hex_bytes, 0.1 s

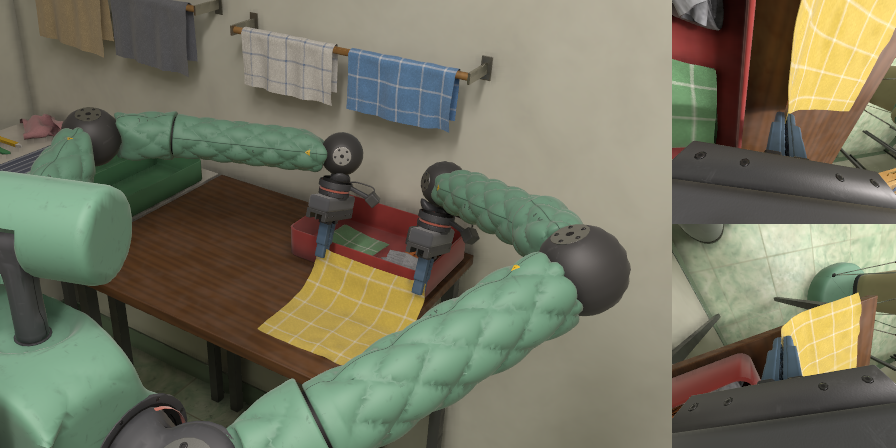R 176 831 1257, -19 94 -28, -52 -34 -78, 2. L -15 828 1386, -18 94 -28, -51 -34 -79, 2. Camera 903, 1 48 88, 100 -2 0

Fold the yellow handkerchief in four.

800800800800800800F93800800800800800800F93
